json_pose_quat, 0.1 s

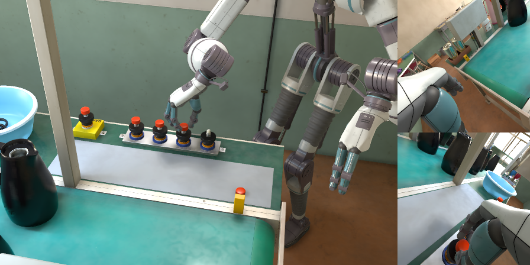R 584 -57 94, -1 1 -100, 88 -47 -1, 23, tips 21 34 153, 34 76 155, 9 80 154. L 516 522 251, 0 0 -100, -94 -34 0, 119, tips 21 14 152, 30 -130 154, 6 -130 154. Base. Camera 1368 933 992, -53 -61 -59, -77 64 3
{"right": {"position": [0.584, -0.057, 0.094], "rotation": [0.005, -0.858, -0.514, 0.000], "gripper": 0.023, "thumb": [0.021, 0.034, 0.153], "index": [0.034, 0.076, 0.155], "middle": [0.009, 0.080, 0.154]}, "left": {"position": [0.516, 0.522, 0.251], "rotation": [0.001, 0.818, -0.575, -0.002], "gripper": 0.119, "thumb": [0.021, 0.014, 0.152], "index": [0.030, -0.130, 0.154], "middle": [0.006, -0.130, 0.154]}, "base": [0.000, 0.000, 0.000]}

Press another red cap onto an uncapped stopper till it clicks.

{"right": {"position": [0.584, -0.057, 0.089], "gripper": 0.008, "thumb": [0.022, 0.038, 0.153], "index": [0.033, 0.072, 0.154], "middle": [0.008, 0.078, 0.154]}}
